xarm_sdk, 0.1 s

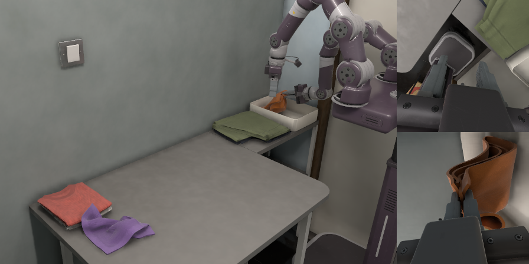R 578 -204 906, 95 3 -31, -31 0 -95, 9. L 408 173 1059, 0 0 -100, 50 -87 0, 49. Base. Camera -547 1618 1667, 63 -65 -43, -71 -70 2
right.set_servo_cartesian([578.5, -203.7, 905.7, -108.0, 0.4, -88.5])
right.set_gripper_position(80)
left.set_servo_cartesian([407.8, 173.1, 1059.5, 180.0, -0.3, 29.8])
left.set_gripper_position(443)
base.move(0.0, 0.0, 0.0)

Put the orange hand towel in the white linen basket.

right.set_servo_cartesian([571.5, -205.0, 902.9, -111.0, 0.2, -89.0])
right.set_gripper_position(36)
base.move(-0.2, 0.1, 0.0)
